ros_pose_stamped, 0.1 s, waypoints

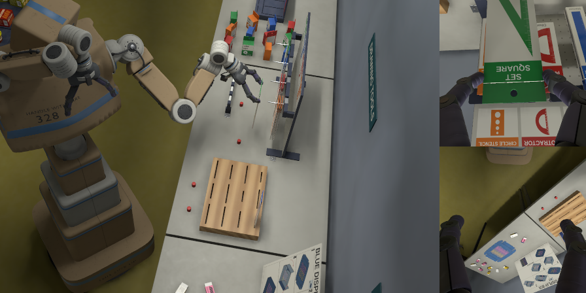R 253 49 537, 9 0 -100, 0 100 0, 126, tips 0 -74 146, 0 74 147. L 292 689 264, 48 52 -71, -74 68 0, 77, tips 0 48 146, 0 -46 147. Base. Camera 1239 -231 1729, -45 36 -82, 54 84 7
right_pose: {position: {x: 0.2528, y: 0.0489, z: 0.5370}, orientation: {x: 0.000, y: 0.999, z: 0.000, w: 0.046}}
right_gripper: {position: 0.1261}
right_thumb: {thumb_x: 0.0000, thumb_y: -0.0744, thumb_z: 0.1461}
right_index: {index_x: 0.0000, index_y: 0.0736, index_z: 0.1467}
left_pose: {position: {x: 0.2918, y: 0.6888, z: 0.2644}, orientation: {x: -0.372, y: 0.846, z: 0.152, w: 0.351}}
left_gripper: {position: 0.0767}
left_thumb: {thumb_x: 0.0000, thumb_y: 0.0476, thumb_z: 0.1460}
left_index: {index_x: 0.0000, index_y: -0.0457, index_z: 0.1466}
base: {forward: 0.0000, left: 0.0000, turn_left: 0.000}

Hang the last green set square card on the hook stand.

right_pose: {position: {x: 0.2527, y: 0.0486, z: 0.5374}, orientation: {x: 0.000, y: 0.999, z: -0.001, w: 0.041}}
left_pose: {position: {x: 0.2302, y: 0.7475, z: 0.2548}, orientation: {x: -0.374, y: 0.844, z: 0.156, w: 0.351}}
left_gripper: {position: 0.0621}
left_thumb: {thumb_x: 0.0000, thumb_y: 0.0360, thumb_z: 0.1459}
left_index: {index_x: 0.0000, index_y: -0.0293, index_z: 0.1455}
base: {forward: 0.0001, left: 0.0001, turn_left: 0.000}
